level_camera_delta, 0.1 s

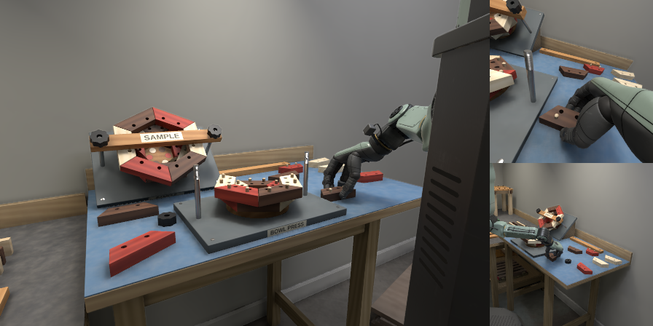R 270 256 774, -35 93 -13, -36 0 93, 38, tips 19 26 148, 31 83 150, 8 83 150, -13 48 75. Base. Camera 281, 0 22 98, 100 1 0

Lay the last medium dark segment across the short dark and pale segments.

R499481502500493500485t505542485i497477493m499481492r500500498
